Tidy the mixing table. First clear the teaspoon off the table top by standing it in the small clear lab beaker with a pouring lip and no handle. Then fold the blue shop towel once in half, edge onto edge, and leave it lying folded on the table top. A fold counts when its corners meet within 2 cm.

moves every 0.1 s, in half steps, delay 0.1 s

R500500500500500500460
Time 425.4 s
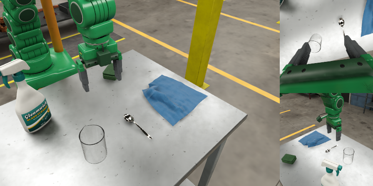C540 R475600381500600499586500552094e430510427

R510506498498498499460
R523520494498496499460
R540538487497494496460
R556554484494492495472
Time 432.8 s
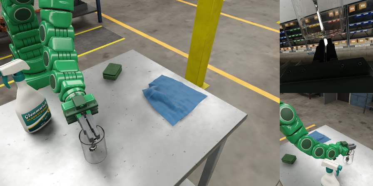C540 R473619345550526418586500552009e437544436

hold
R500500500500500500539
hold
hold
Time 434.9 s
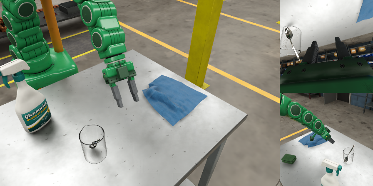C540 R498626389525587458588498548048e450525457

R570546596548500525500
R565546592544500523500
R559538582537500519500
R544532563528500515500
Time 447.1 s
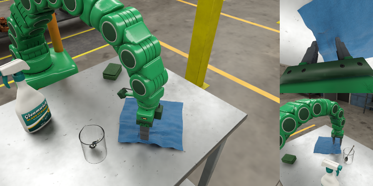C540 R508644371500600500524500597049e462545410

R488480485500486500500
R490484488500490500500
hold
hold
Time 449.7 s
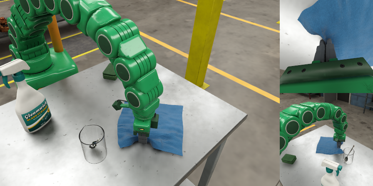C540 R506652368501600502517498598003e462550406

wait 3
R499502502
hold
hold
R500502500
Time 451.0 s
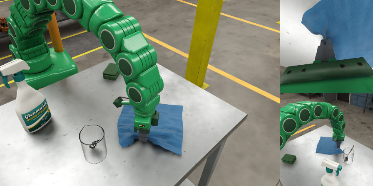C540 R506650369499600491517509598003e465547416

R501474521453500508500
R501476525452500509500
R503478533451498508500
R501482538451498508500
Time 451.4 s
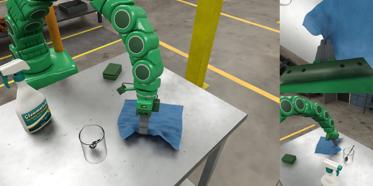C540 R507645375493590457515544589003e472547445

R503484551455498508500e525542641
R507486562459498506500e519548638
R504490567469500504500e509544622
R505496570478500504500e505532599
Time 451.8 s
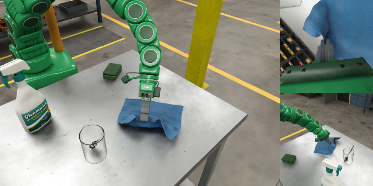C540 R508642387490571430511571570003e476556475

R506504571487498503500e505518577
R508508567495498502500
R506506555
R503506538
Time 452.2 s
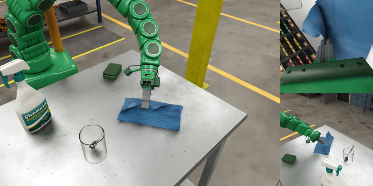C540 R509643401490564424509577563003e476560490

R501504521
R501502507
R500500500
hold
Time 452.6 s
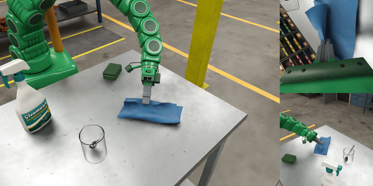C540 R510643405489565424509576564003e476560492

hold
hold
hold
hold
R500478496500504500500
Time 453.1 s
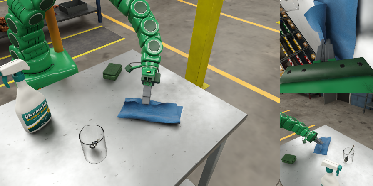C540 R510643405489565424509576564003e476560492

R497458492500508500500
R497452492500512500500
R501462498497512501500
R504500509
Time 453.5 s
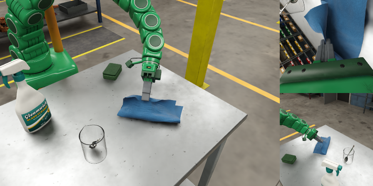C540 R509635404485565425514576563003e476554489

R503538517500504500500
R503546520
R503536515500500500500
R503520508
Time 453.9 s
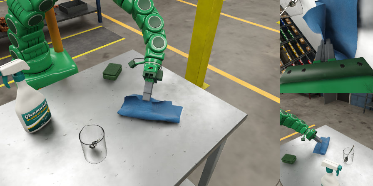C540 R510642407482564425515577562003e478560491

hold
hold
hold
hold
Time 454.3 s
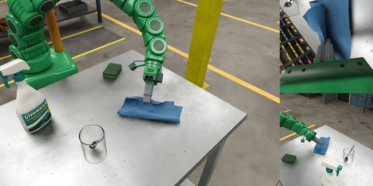C540 R510643408483564425515577563003e478561491

hold
R500500500500500500535
hold
hold
hold
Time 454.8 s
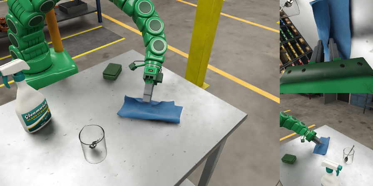C540 R510644408483564425515577563033e478561491

hold
hold
R502494510503500499500
R504484527505500498500
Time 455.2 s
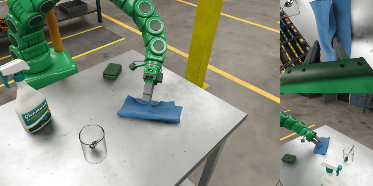C540 R511643409483565426515576563038e478560491

R508466538510500498500
R509444539517500497500
R509430531522500496500
R504424522525500495500
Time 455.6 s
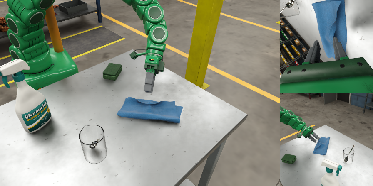C540 R513632416485574434517568572038e475547492

R503430517522500496500
R502446510515500497500
R502468505508500497500
R503488504
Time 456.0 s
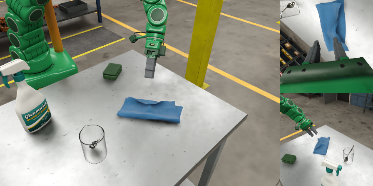C540 R513620419487582444519558580038e470533487

R502498501
hold
hold
R509506500507490504500
R521512499513476505500
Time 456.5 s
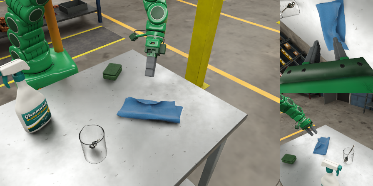C540 R513620419488582444518557580038e470533486

R532518499520464506500
R538522499525456508500
R538524499527450509500
R540524500527448509500
